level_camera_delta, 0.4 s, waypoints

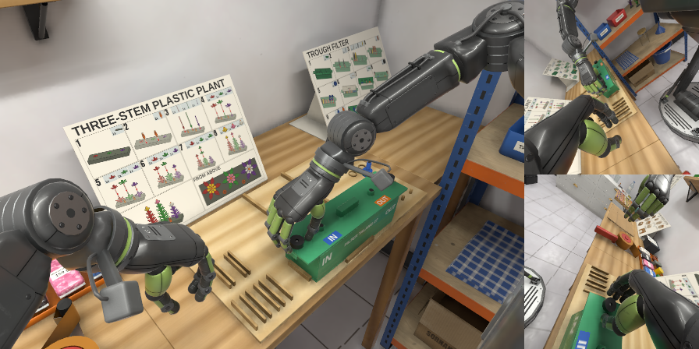R 68 503 469, 0 100 0, -87 0 -49, 34, tips 14 22 124, 21 72 126, 3 71 126, -12 71 122, -28 74 109. L -102 413 284, 1 100 0, -73 0 -68, 20, tips 15 -30 124, 24 -64 126, 6 -65 126, -10 -40 66, -21 -39 60. Base. Camera 614, 0 60 80, 100 0 0

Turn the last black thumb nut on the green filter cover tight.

R501500500500500500477t501512500i500487500m501487500r500488500l500488500 L500500500500500500499t500500500i500501500m500500500r500500500l500500500 B500500500
